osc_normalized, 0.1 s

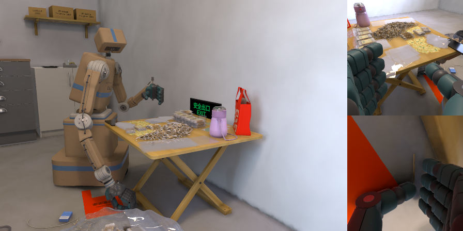R 342 -540 11, 52 -6 -85, 85 -8 52, 8, tips 0 6 169, 43 40 184, 14 40 184, -14 40 184, -43 40 184. L 469 7 617, 9 -97 -24, -100 -9 0, 75, tips 0 52 180, 43 -49 184, 14 -49 184, -14 -49 184, -43 -49 184. Camera 591 -1979 883, 2 98 -20, 100 -1 1

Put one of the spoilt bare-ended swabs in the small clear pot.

[0.006, 0.000, 0.001, 0.001, 0.002, 0.013, 0.89, 0.000, 0.000, 0.000, 0.000, 0.000, 0.000, 0.000, 0.000, 0.000, 0.000, 0.000, 0.000, 0.000, 0.000, 0.000, 0.000, 0.000, 0.000, 0.000, 0.000, 0.000, 0.04, 0.000, 0.000, 0.000, 0.000, 0.000, 0.000, 0.000, 0.000, 0.000, 0.000, 0.000, 0.000, 0.000, 0.000, 0.000]
